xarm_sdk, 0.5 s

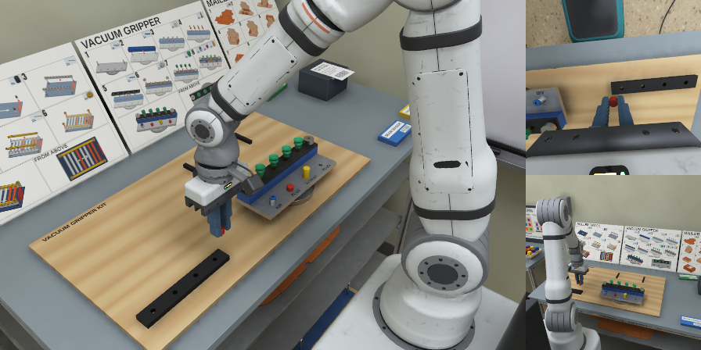R 415 112 94, 0 0 -100, 1 100 0, 14. Base. Camera -35 549 680, 50 -62 -60, -78 -63 1
arm.set_servo_cartesian([415.3, 112.2, 93.6, 179.8, 0.1, 179.7])
arm.set_gripper_position(109)
base.move(0.0, 0.0, 0.0)

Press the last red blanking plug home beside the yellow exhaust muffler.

arm.set_servo_cartesian([415.7, -11.9, 106.6, 180.3, 0.1, 179.7])
arm.set_gripper_position(3)
